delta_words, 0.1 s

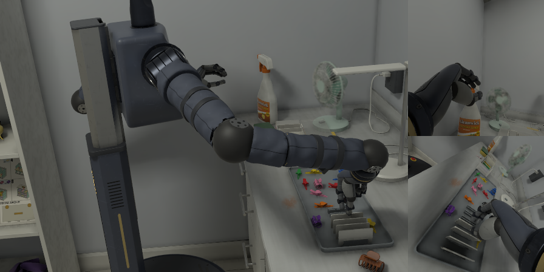R 313 689 1080, 0 100 0, -3 0 100, 10, tips 15 34 124, 24 59 125, 6 59 125, -10 40 66, -21 39 60. L 28 521 1758, 98 13 -16, -20 86 -48, 15, tips 15 -32 124, 21 -62 125, 4 -62 125, -13 -62 121, -28 -64 109. Base. Camera 753, -3 39 92, 100 8 0

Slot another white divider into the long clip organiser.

R down 10 near 1 tipaway 0 open 1t500500500i500500500m500500500r500500500l500500500 L right 0 open 1t501500500m500500500l500500500 B500500500
